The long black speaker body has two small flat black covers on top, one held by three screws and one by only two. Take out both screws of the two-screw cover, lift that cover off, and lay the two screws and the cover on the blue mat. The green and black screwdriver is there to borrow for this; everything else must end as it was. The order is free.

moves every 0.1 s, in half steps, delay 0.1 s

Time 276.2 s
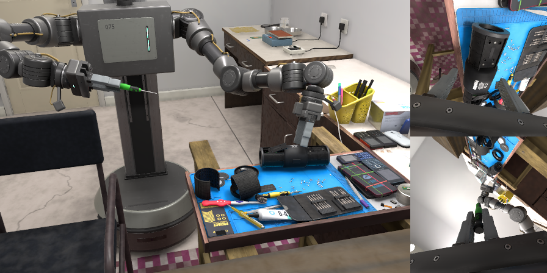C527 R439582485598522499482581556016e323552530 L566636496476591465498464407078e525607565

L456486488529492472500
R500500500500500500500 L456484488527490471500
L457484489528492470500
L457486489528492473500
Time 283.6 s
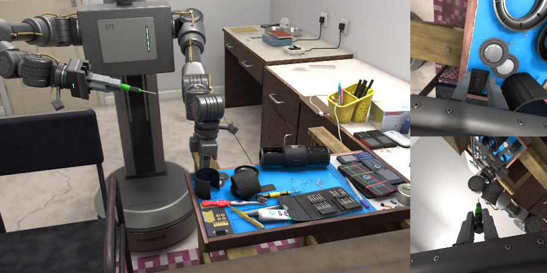C527 R439582485597522499481584550016e324552530 L493651480491600499518501402031e487610556

L500500500
hold
L500498500500500500497
hold
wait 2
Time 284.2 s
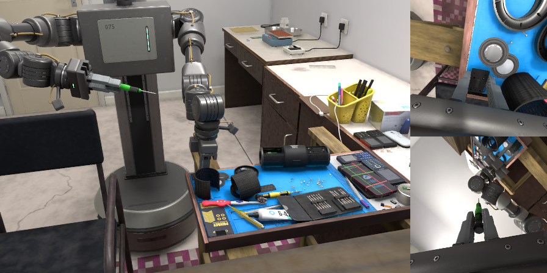C527 R439582485597522499481584550016e324552530 L493651480491600499518501402031e487610556

L501500502500500500505
hold
hold
hold
hold
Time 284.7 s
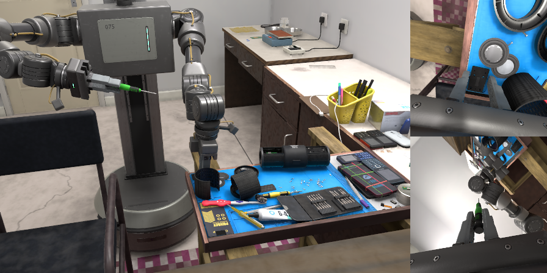C527 R439582485597522499481584550016e324552530 L493651480491600499518501402036e487610556

hold
L500498500
L500494500
R504504500501500502500 L498486501497500499500
R512516497505498504500 L501474502491496501500
R528534492508494509500 L501462502485494502500
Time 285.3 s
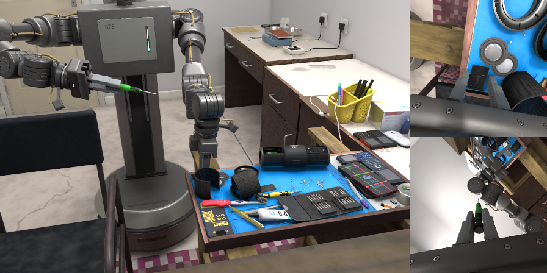C527 R439582485597523499481584551016e324552529 L492650480491600498518499402036e487610556

R546554487513492513500 L503452501476490503500
R561572485518490517500 L498448504467486504500
R569584482520490520500 L491444508463484505500
R571586481521488522500 L481442512461484506500
